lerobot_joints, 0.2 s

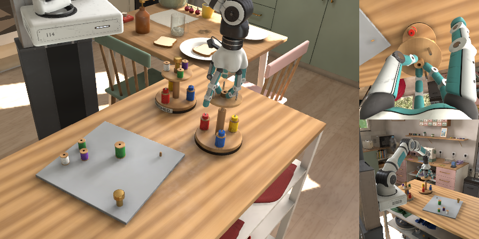R joints -32 51 66 0 63 -6, 639 356 191, 0 0 -100, 79 61 0, 18, tips 0 -18 146, 94 -31 143, 10 13 146, -10 14 146, -90 -29 145. Torso joints 724. Base. Camera 1370 -234 754, -69 41 -59, 48 88 5
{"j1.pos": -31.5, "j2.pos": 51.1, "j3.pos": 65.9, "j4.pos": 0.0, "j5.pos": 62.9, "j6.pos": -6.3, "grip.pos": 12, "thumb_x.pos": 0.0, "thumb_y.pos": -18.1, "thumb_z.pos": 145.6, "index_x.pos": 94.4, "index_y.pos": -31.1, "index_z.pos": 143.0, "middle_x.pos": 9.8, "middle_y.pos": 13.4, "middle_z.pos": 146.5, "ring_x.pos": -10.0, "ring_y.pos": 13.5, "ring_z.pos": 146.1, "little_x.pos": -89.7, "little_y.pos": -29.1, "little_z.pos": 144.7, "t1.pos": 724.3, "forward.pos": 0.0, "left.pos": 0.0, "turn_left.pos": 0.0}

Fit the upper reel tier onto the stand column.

{"j1.pos": -31.5, "j2.pos": 51.4, "j3.pos": 65.8, "j4.pos": 0.0, "j5.pos": 62.8, "j6.pos": -8.3, "grip.pos": 2, "thumb_x.pos": 0.0, "thumb_y.pos": -8.6, "thumb_z.pos": 140.6, "index_x.pos": 94.1, "index_y.pos": -31.0, "index_z.pos": 143.2, "middle_x.pos": 4.4, "middle_y.pos": 5.7, "middle_z.pos": 142.3, "ring_x.pos": -4.6, "ring_y.pos": 7.0, "ring_z.pos": 141.7, "little_x.pos": -89.8, "little_y.pos": -29.1, "little_z.pos": 144.6, "t1.pos": 724.3, "forward.pos": -0.1, "left.pos": -0.2, "turn_left.pos": 0.0}
